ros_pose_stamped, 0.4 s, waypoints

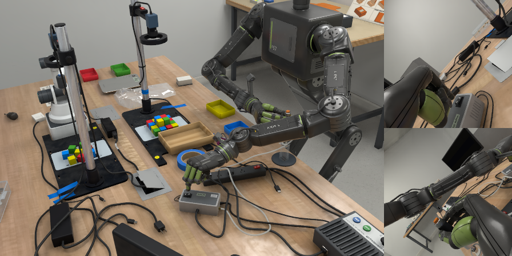R 275 263 170, -56 83 -2, 82 56 7, 18, tips 15 28 125, 21 62 125, 4 60 125, -13 60 122, -28 57 109. L 680 324 65, 53 17 -83, -85 8 -52, 0, tips 21 -44 80, 17 -48 124, 6 -44 74, -10 -40 66, -22 -39 60. Base. Camera 1064 1195 846, -36 -78 -51, -89 44 -5
right_pose: {position: {x: 0.2752, y: 0.2635, z: 0.1699}, orientation: {x: -0.313, y: -0.643, z: -0.347, w: 0.607}}
right_gripper: {position: 0.0177}
right_thumb: {thumb_x: 0.0153, thumb_y: 0.0282, thumb_z: 0.1248}
right_index: {index_x: 0.0206, index_y: 0.0615, index_z: 0.1254}
right_middle: {middle_x: 0.0039, middle_y: 0.0603, middle_z: 0.1254}
right_ring: {ring_x: -0.0128, ring_y: 0.0596, ring_z: 0.1216}
right_little: {little_x: -0.0280, little_y: 0.0569, little_z: 0.1094}
left_pose: {position: {x: 0.6803, y: 0.3242, z: 0.0650}, orientation: {x: -0.665, y: 0.689, z: -0.129, w: 0.259}}
left_gripper: {position: 0.0000}
left_thumb: {thumb_x: 0.0212, thumb_y: -0.0440, thumb_z: 0.0802}
left_index: {index_x: 0.0172, index_y: -0.0478, index_z: 0.1245}
left_middle: {middle_x: 0.0058, middle_y: -0.0437, middle_z: 0.0742}
left_ring: {ring_x: -0.0103, ring_y: -0.0402, ring_z: 0.0663}
left_little: {little_x: -0.0224, little_y: -0.0391, little_z: 0.0596}
base: {forward: 0.0000, left: 0.0000, turn_left: 0.000}

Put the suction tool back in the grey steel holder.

right_pose: {position: {x: 0.2751, y: 0.2637, z: 0.1595}, orientation: {x: -0.313, y: -0.643, z: -0.347, w: 0.607}}
right_gripper: {position: 0.0030}
right_thumb: {thumb_x: 0.0159, thumb_y: 0.0432, thumb_z: 0.1208}
right_index: {index_x: 0.0207, index_y: 0.0559, index_z: 0.1242}
right_middle: {middle_x: 0.0042, middle_y: 0.0542, middle_z: 0.1228}
right_ring: {ring_x: -0.0128, ring_y: 0.0594, ring_z: 0.1215}
right_little: {little_x: -0.0279, little_y: 0.0577, little_z: 0.1094}
left_thumb: {thumb_x: 0.0215, thumb_y: -0.0444, thumb_z: 0.0807}
left_index: {index_x: 0.0171, index_y: -0.0476, index_z: 0.1248}
left_middle: {middle_x: 0.0058, middle_y: -0.0437, middle_z: 0.0741}
left_ring: {ring_x: -0.0103, ring_y: -0.0402, ring_z: 0.0662}
left_little: {little_x: -0.0218, little_y: -0.0383, little_z: 0.0601}
